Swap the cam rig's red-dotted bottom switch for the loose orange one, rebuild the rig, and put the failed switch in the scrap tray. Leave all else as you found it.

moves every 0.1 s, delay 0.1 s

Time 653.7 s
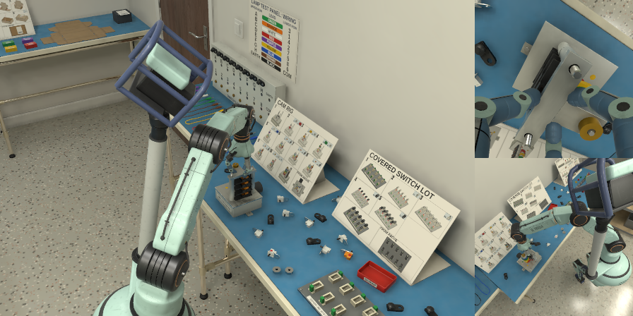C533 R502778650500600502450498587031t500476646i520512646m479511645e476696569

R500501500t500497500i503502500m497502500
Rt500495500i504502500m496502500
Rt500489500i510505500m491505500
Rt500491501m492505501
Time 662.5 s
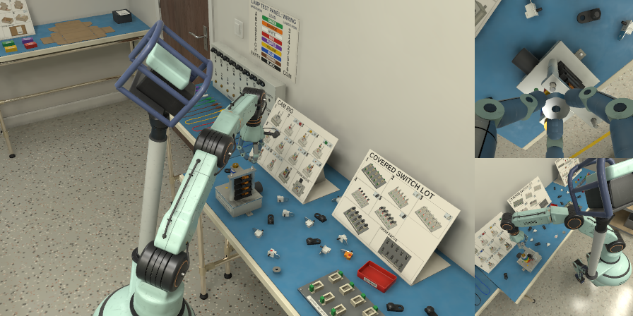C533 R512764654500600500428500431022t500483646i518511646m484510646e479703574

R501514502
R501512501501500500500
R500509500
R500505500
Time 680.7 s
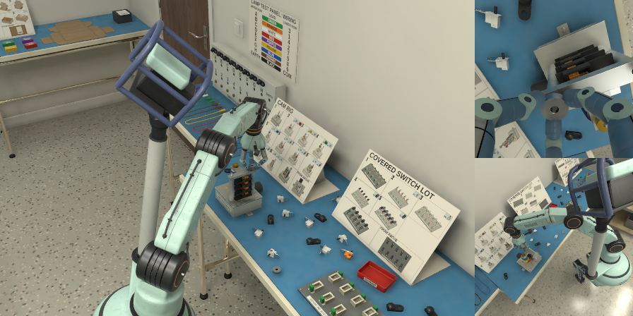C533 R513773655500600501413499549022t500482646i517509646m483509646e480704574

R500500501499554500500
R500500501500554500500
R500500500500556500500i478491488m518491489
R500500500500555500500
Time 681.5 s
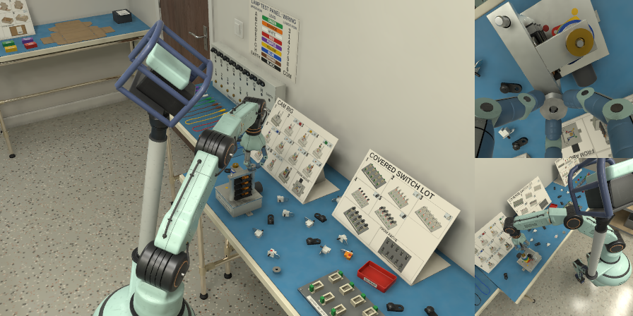C533 R512773655500600500556500583022t500481646i516509646m483509646e480704574

R500499500500555500500t500515493i481490489m519491490
R501500500500556500500
R501500500499556500500
R500499500499554500500
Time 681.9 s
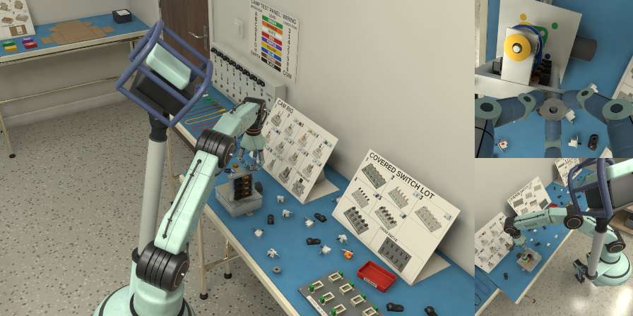C533 R512773655500600501599500514022t500481646i516509646m483509646e480704574

R500500501500555500500
R500500500500555500500
R500499500499555500500
R500500500499554500500
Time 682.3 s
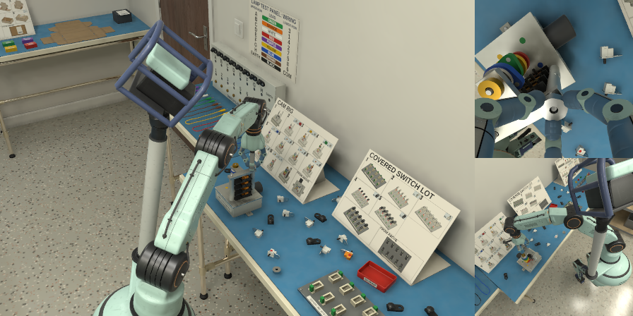C533 R513773655499600501577501437022t500481646i516509646m483509646e480704574

R500500500500555499500
R500499500500551499500
R500500500500533500500
hold
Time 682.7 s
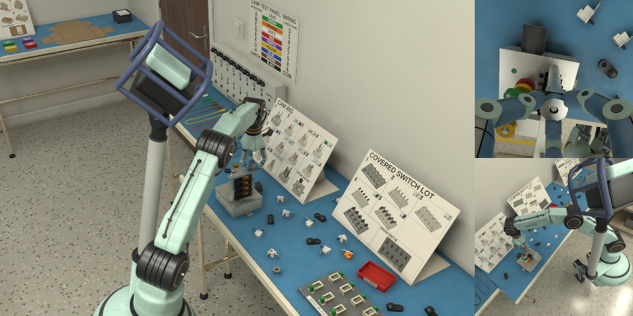C533 R513774655500600501512501401022t500482646i516510646m483509646e480704574

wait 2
Rt500507497i490494495m511495495
Rt500499500i499500500m501500500
Rt500498500i502501500m498501500
Rt500496500i503502500m497502500
Rm497502500
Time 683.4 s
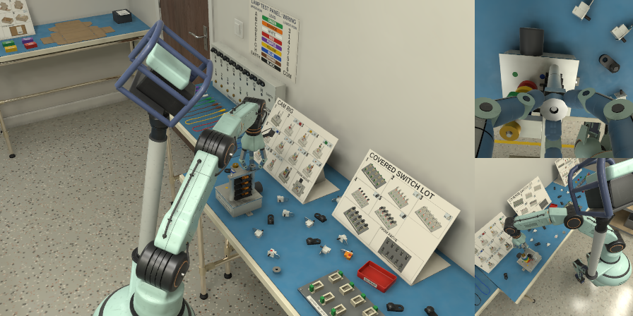C533 R513773655500600501508501400025t500480646i517511647m481510647e480704574

Ri502501500
Rt500498500i502501500
Ri502501500m499501500
R500499500500488500500i502501500
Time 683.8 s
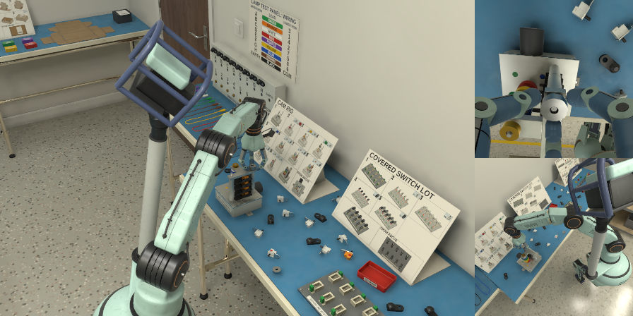C533 R513774655500600501508501400032t500476646i520512646m479512647e480704574

R500499500500466500500t500499500
R500500500500450500500
R500501500500445500500
R500500500500446500500
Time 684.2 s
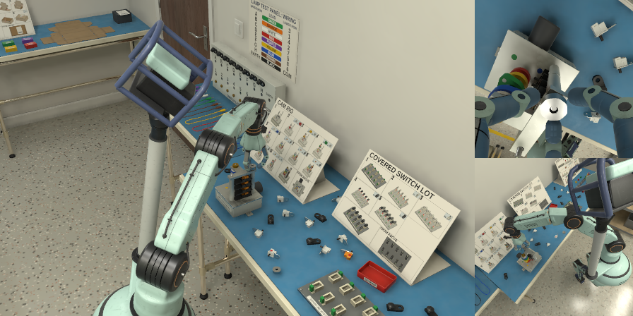C533 R513773655500600500559500419034t500475646i522513646m478512647e480704574

R500500500500446500500
R500500500501445500500
R500500500501445501500
R500500500500445500500
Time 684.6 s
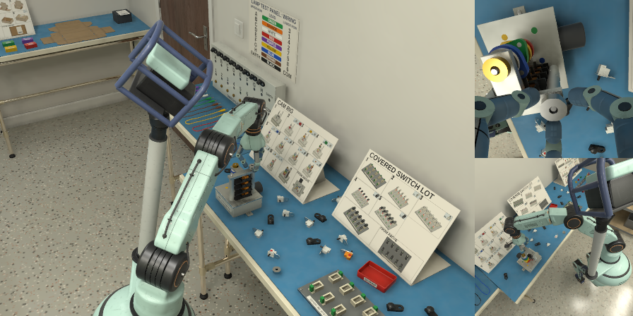C533 R512773655500600501599500488034t500475646i522513646m478512647e480704574

R500500500500445500500
R500500500500445500500
R501500500500446500500
R500500500500445500500
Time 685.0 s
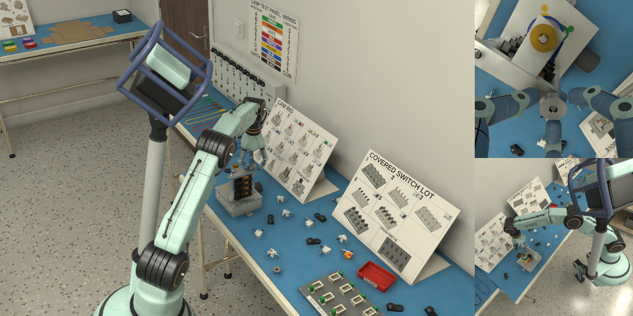C533 R513773655500600500575500566034t500475646i522513646m478512647e480704574

R500500500500445500500
R500500500501445500500
R500500500501445501500
R500500500500445500500
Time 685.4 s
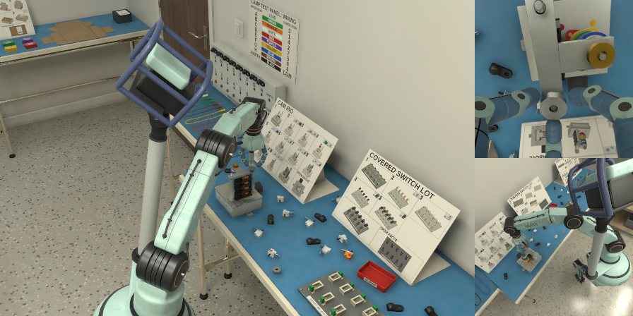C533 R513773655500600501503499600034t500475646i522513646m478512647e480704574

R500500500500445500500
R499500500500445500500
R500500500500445500500
R500500500501446500500
